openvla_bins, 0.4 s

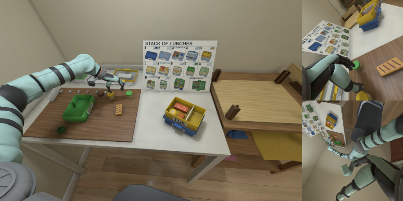R 455 45 -139, -71 -70 10, -56 64 53, 81, tips 13 -10 103, 18 89 104, 3 90 105. L -196 -58 694, -1 68 73, -92 27 -27, 49, tips 13 -9 105, 20 -71 106, 5 -70 105. Base. Head 16 42. Camera 572, -3 -66 -75

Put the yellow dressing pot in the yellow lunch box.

128 128 128 128 128 128 255 128 128 128 128 128 128 128 128 128 92 122 147 131 131 116 157 128 128 128 128 128 128 128 128 128 128 128 128 128 128
